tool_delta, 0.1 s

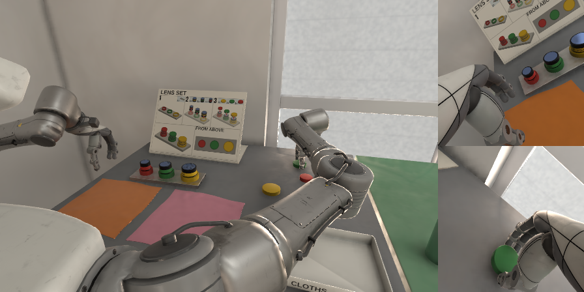R 312 459 887, 0 100 1, 22 -1 97, 43, tips 13 17 134, 26 77 135, 6 76 135, -11 45 63. L -368 346 706, 0 100 0, -15 0 -99, 60, tips 12 -13 134, 26 -89 136, 7 -89 135, -11 -43 71. Base. Camera 1338, -1 40 92, 100 2 0

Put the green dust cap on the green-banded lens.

R508498465499500500486t503529494i498485496m501487496r500500498 L500500500500500500501t499500500i500500500m500500500r500500500 B500500500
